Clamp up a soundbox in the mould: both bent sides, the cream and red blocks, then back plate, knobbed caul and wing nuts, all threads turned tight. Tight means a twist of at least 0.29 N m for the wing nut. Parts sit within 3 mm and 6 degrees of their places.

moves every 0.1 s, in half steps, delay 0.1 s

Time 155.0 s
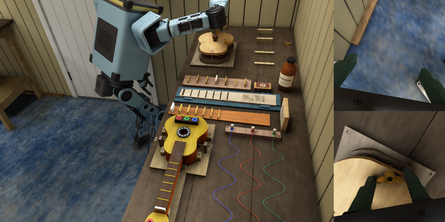C541 R562711671501600500590499544048e549651594 L432867732554584493487500401110e391749710

hold
R500500500499506502500
R500500500499540502500
R500500500499576502500
R498500499499594502500
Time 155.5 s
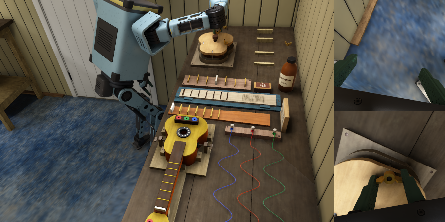C541 R562711671501600500594499533040e549651594 L432867732554584493487500401110e391749710

R498500499499596502500e497490501
R498500499499598502500
R498500499502592501500
R498500499502558501500
hold
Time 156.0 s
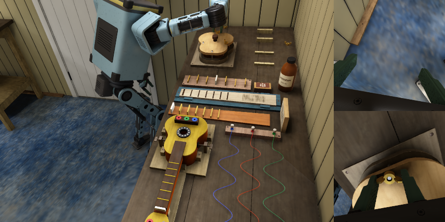C541 R563711671501600500587499450040e549650594 L432867732554584493487500401110e391749710

R498500499499508502500
hold
R500500500500504500513
hold
hold
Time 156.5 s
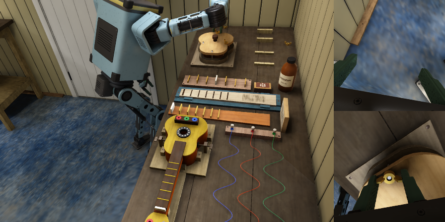C541 R562711670501600500582500443043e549650594 L432867732554584493487500401110e391749710

hold
R500500500
hold
hold
R502460505506500496500
R507422514513500491500
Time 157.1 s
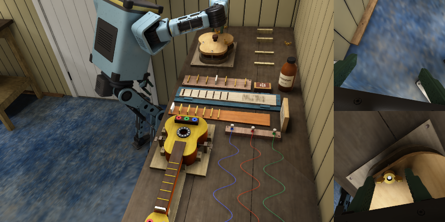C541 R562711671501600500581500441054e549650594 L432867732554584493487500401110e391749710

R514418542519500487500
R526444569520498485503e496474533
R535474593517498486500 Le499502497
R537498602517500488500
R538514605516500490500
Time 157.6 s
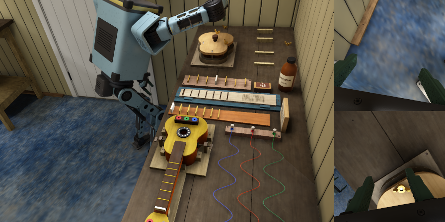C541 R569696687512598516581499442057e547644599 L432867732554584493487500401110e392749710

R538512605516498490500
R538514605514498489500
R537514607517500488500
R537514607517500488500
R538516605517500488500
